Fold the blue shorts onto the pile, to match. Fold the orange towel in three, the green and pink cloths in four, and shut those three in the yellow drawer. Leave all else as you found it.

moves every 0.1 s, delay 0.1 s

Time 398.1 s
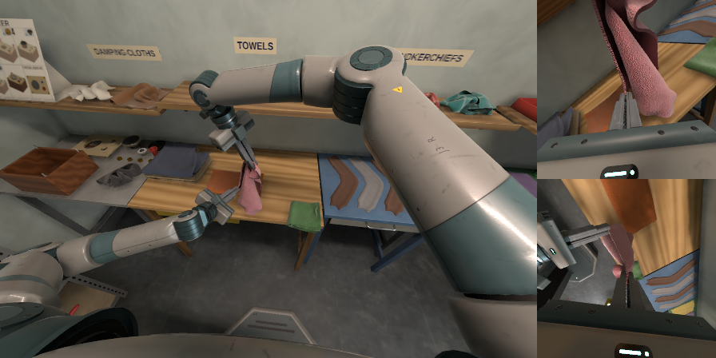C547 R490603366535594501563476574004e545526335 L470642372536542583578535449003e367609285

hold
hold
hold
hold
L502499499
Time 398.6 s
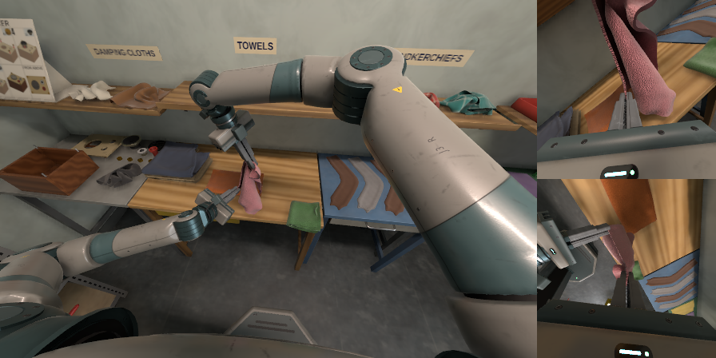C547 R490603366535594501563476574004e545526335 L470642372536542583578535449003e367609284

hold
hold
L502499499
hold
hold
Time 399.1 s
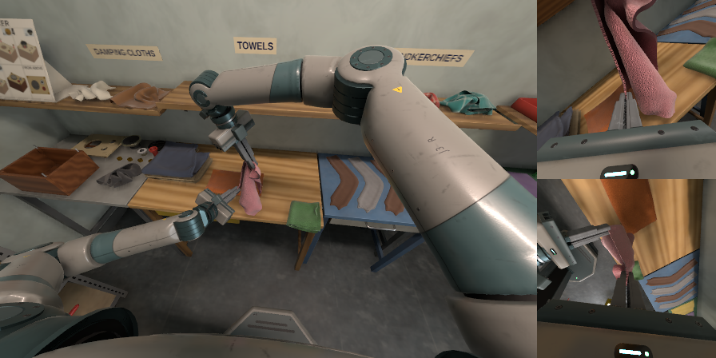C547 R490603366535594501563476574004e545526335 L470642372536542583578535449003e367610285

hold
hold
hold
hold
hold
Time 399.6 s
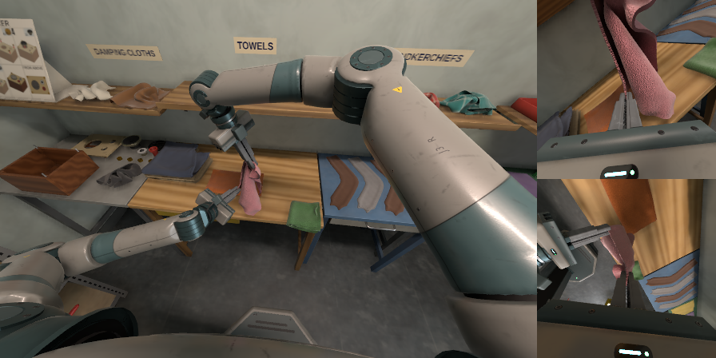C547 R490603366535594501563476574004e545526335 L470642372536542583578535449003e367610285

R504497496501495502500 L500494497498502504500
R508495493503489503500 L499489496496504509500
R511494491505484505500 L498485495495507512500
R512494491505483506500 L497483495494508514500
R511494491504484505500 L495483494493508514500
